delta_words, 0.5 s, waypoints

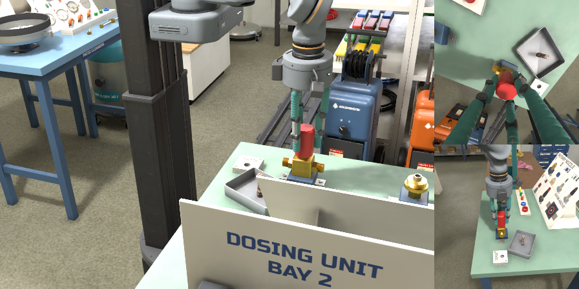R 167 547 957, 0 100 0, -70 0 -72, 40. Camera 654, -2 50 87, 100 5 0

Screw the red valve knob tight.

R right 0 cw 1 open 17
